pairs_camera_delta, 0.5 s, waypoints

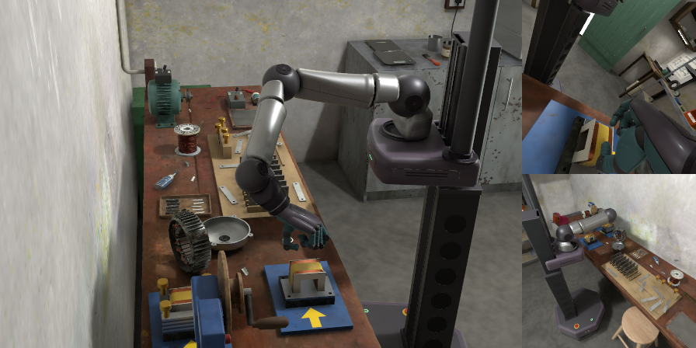R 107 185 1524, 7 92 37, 99 -3 -10, 17, tips 17 23 107, 17 68 108, 6 44 74, -10 40 66, -22 39 59. Base. Camera 994, 2 -89 -46

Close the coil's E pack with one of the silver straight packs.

position x=-23 y=-85 z=+125 rotation rx=-8.0 ry=+34.5 rz=+3.8 grip=-3 thumb thumb_x=+0 thumb_y=+3 thumb_z=-1 index index_x=+0 index_y=-1 index_z=+0 middle middle_x=+0 middle_y=+0 middle_z=+1 ring ring_x=+0 ring_y=+1 ring_z=+0 little little_x=+0 little_y=+0 little_z=+0 | base forward=+0 left=+0 turn_left=+0.0
